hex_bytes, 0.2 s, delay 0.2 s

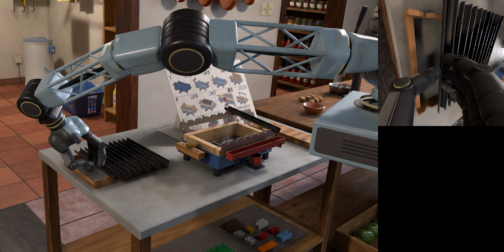R -274 559 1213, 43 82 38, 62 -58 54, 0, tips 0 -11 174, 30 10 177, 0 10 177, -30 10 177. Base. Camera 599, 2 33 94, 100 -5 0

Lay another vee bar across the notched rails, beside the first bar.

7FC8197E1800800800FFE800800800800800800800800800800800800800800800
